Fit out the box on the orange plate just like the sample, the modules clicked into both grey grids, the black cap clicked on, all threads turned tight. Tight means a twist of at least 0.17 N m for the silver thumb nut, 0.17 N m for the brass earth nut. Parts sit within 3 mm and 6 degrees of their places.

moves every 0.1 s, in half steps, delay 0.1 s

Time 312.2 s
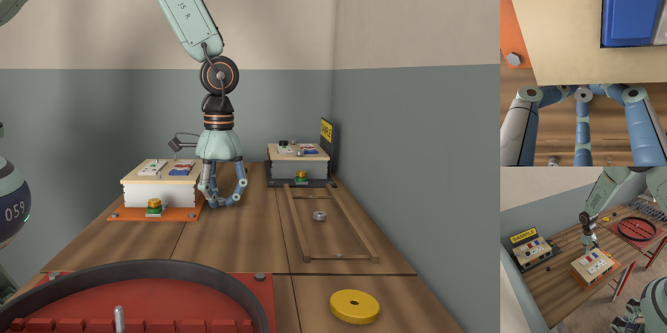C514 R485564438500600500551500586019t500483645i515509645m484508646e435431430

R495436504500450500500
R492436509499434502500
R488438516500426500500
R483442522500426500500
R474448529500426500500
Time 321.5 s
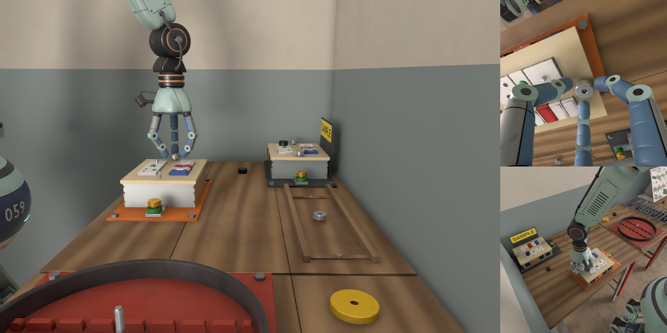C514 R455548474500600500563500577032t500476647i521512647m479512646e413415445

R500500500500388500500
R500500500500388500500
R500500500500388500500
R500500500500388500500
R500500500500386500500
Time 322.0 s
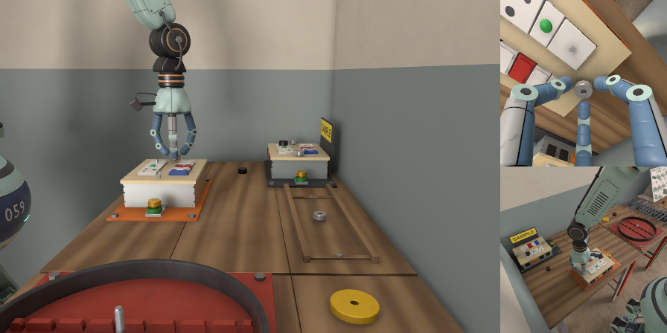C514 R455548474500600500465500593032t500476647i521512647m479512646e413415445

R500500500500388500500
R500500500500388500500
R500500500500388500500
R500500500500388500500
R500502500500388500500
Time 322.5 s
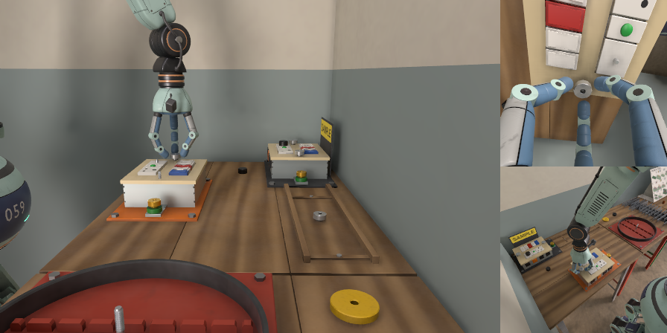C514 R455548474500600500401500516032t500476647i521512647m479512646e413415445

R500502500500394500500
R500502500502434501500
hold
hold
hold
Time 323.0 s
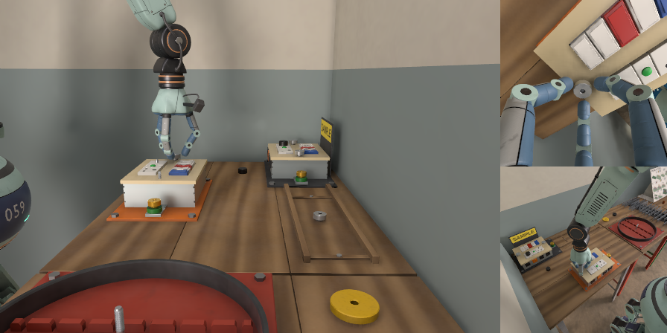C514 R455548474500600501406500466032t500476647i521512647m479512646e413415445

R500504500t500505500i495497500m504498500
R500508500500502500500
R500506500500508500500t500505500i495497500m504498500
R500502500500514500500t500501500i495497500m504497500
R500500500500530500500t500499500i499499500
R500500500498548499500t500501500i498499499m500499500
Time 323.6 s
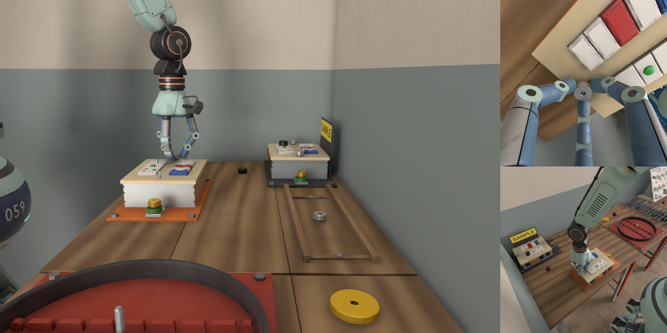C514 R455549474500600501403500474022t500480647i516509648m484510647e414416445

R500500500498576499500t500510496i488494494m509494495
R500502500500600500500t500518492i479489488m518488489
R500500500500610500500t500517491i479489487m520487487
R500500500500612500500t500518491i477488485m521486486
R500500500500614500500t500519490i475487483m523484484
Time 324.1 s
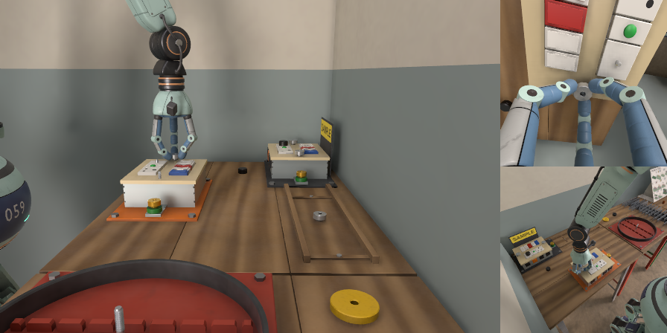C514 R455549474500600500415500553019t500482646i514507646m485510646e414416445

R500500500500612500500t500520489i474487482m524483483
R500500500500614500500
R501498498500614500500
R501498498500612500500
R501500498499612502500
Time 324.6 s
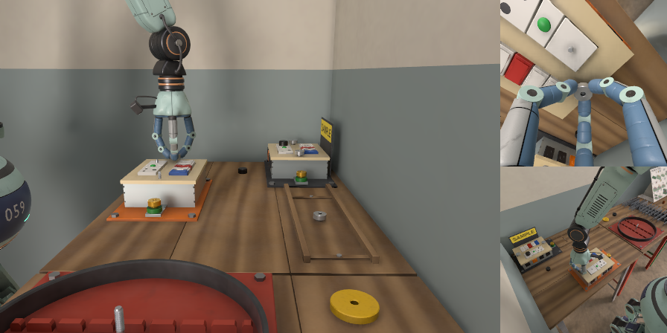C514 R455549475500600500504500600018t500483646i514508646m485510646e414416445

R501500498500612500500
R499498497500612500500
R499498497500612500500
R499500497500612500500
R499500497500614500500
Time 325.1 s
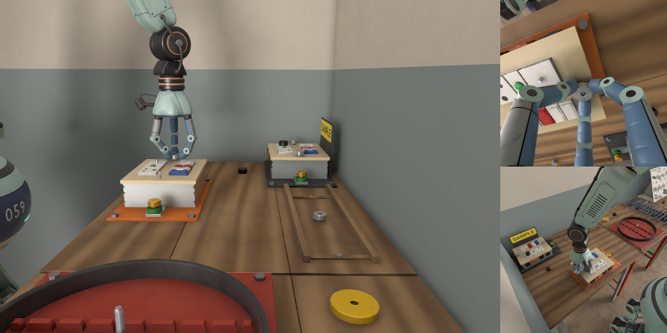C514 R455549475500600500589500546018t500483646i515507646m486510646e414416445

R499498497500614500500i473488482m523482483
R499498497499614502500
R499500497499612502500
R497500496500612500500
R497498498500612500500
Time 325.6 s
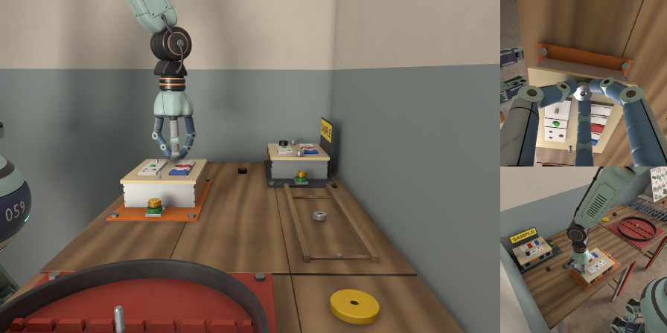C514 R455549475500600500584500446018t500483646i514508646m485510646e414416445

R497498498500612500500
R497500498500614500500
R497500498500614500500
R498498499499614502500
R498498499499614502500
